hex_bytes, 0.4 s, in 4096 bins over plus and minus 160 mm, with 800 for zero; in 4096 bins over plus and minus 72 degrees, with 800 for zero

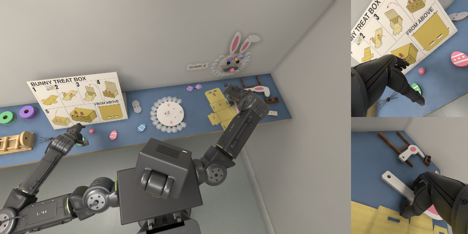R 467 1017 568, 0 100 0, 98 0 19, 23, tips 14 15 91, 14 64 91, 5 37 63, -9 34 56, -18 33 50. L -424 919 288, 0 100 0, 21 0 -98, 81, tips 13 10 103, 18 -89 104, 3 -90 105, -11 -90 102, -24 -88 86. Base. Camera 1019, 6 91 41, 100 -7 0

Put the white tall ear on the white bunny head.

7F7801845800800800B4C800800800800800800800800800800800800800800800800800800800800800000800800800800800800800800800800800800800800800800800800
